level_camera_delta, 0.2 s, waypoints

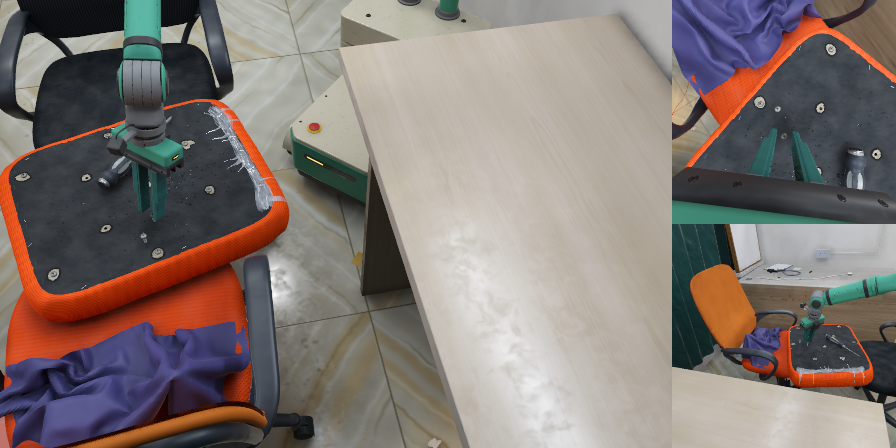R -353 1007 813, -12 97 -20, -86 0 52, 27. Camera 1684, 1 79 61, 100 -1 0

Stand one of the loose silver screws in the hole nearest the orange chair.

R499510500500500500500
